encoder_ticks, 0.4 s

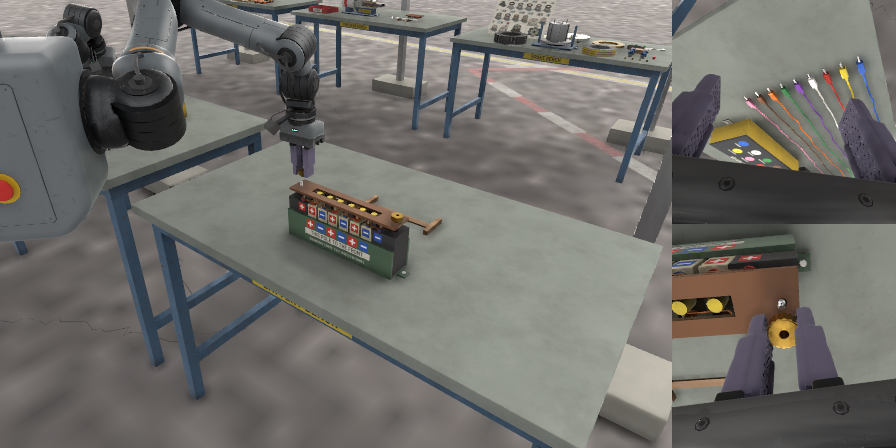R joints 113 -5 101 123 70 14 -167, 292 -518 166, 0 -1 -100, 67 74 0, 21. L joints 60 -16 -22 66 3 -109 27, 674 -11 268, 36 2 -93, -6 100 0, 94. Torso joints 365. Base. Camera -768 -415 660, 84 -15 -52, -17 -99 1
3337,1992,3195,3453,2840,2209,151,21,2734,1866,1800,2801,2085,810,2350,94,365,0,0,2048

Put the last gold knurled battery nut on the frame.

3329,1993,3200,3464,2841,2203,142,0,2735,1866,1800,2800,2085,810,2350,94,365,0,0,2048
